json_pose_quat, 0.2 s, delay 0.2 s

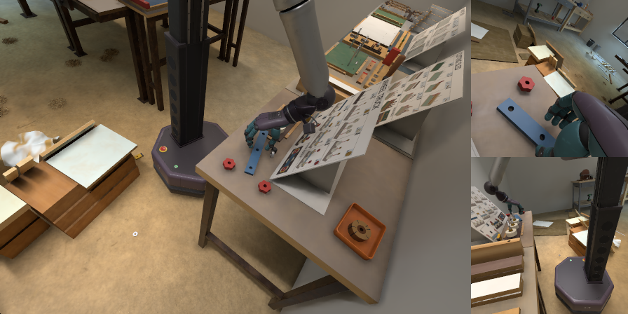R 519 -110 862, 5 -8 -100, -72 -70 2, 40, tips 15 19 125, 21 74 125, 4 74 125, -12 74 121, -28 77 109. Base. Camera 790 -553 1412, -39 49 -78, 62 77 17
{"arm": {"position": [0.519, -0.110, 0.862], "rotation": [0.027, 0.920, -0.388, 0.037], "gripper": 0.040, "thumb": [0.015, 0.019, 0.125], "index": [0.021, 0.074, 0.125], "middle": [0.004, 0.074, 0.125], "ring": [-0.012, 0.074, 0.121], "little": [-0.028, 0.077, 0.109]}, "base": [0.000, 0.000, 0.000]}

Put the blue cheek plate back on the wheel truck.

{"arm": {"position": [0.519, -0.110, 0.834], "rotation": [0.027, 0.920, -0.388, 0.038], "thumb": [0.015, 0.019, 0.124], "ring": [-0.012, 0.075, 0.121]}}
